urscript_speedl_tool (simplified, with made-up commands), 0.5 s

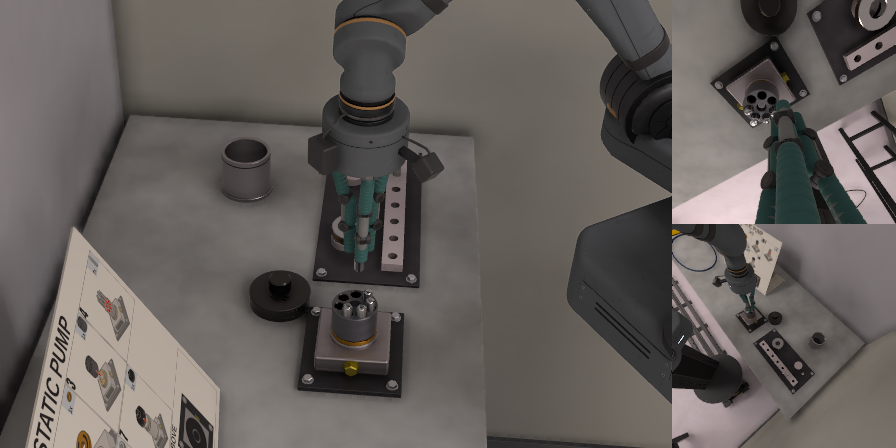R 56 879 1081, 1 100 1, -11 -1 99, 10. Camera 1880, 2 62 79, 100 -3 0

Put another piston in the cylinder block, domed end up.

speedl(in_tool([0.007, -0.027, 0.024, 0.01, 0.00, 0.19]), a=5)
rq_move(242)
